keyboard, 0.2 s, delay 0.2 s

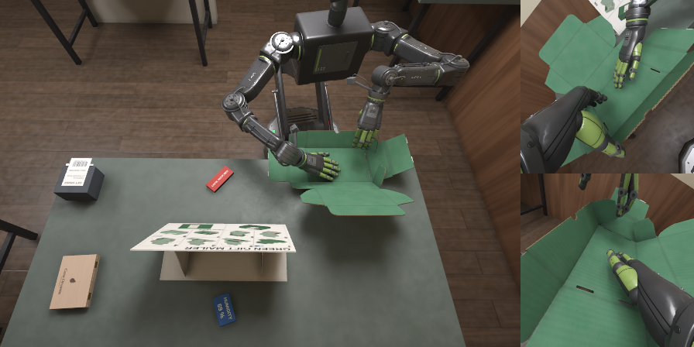R 216 993 550, 6 97 23, 99 -4 -11, 30, tips 55 103 75, 27 144 96, 4 154 102, -17 145 97, -40 124 84. L 385 883 638, 2 100 5, 28 -5 96, 96, tips 15 10 123, 21 -103 125, 4 -104 125, -13 -105 122, -28 -103 103. Base. Camera 1763, 1 89 46, 100 -1 0

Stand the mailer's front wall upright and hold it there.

R> x2 L> a3 f19 s10 i5 q1 l1
